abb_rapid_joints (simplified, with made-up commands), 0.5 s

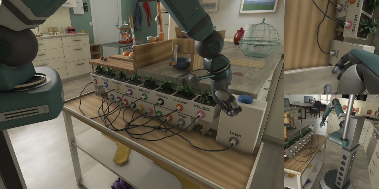R joints 22 41 98 13 -94, 614 -258 224, 17 -71 -68, 51 66 -56, 17, tips 17 25 106, 17 69 108, 7 43 74. Torso joints 664. Base. Camera 143 -571 504, 40 83 -39, 90 -44 -1
MoveAbsJ [21.7,40.8,98.2,12.9,-94.4], v10, fine, tool0;
g_MoveTo 16.8;
Set_thumb [17.3,24.5,106.2];
Set_index [16.9,69.5,107.6];
Set_middle [6.6,43.2,74.5];
Set_torso [663.8];
Set_base [0.0,0.0,0.0];

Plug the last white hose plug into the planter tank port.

Stop;
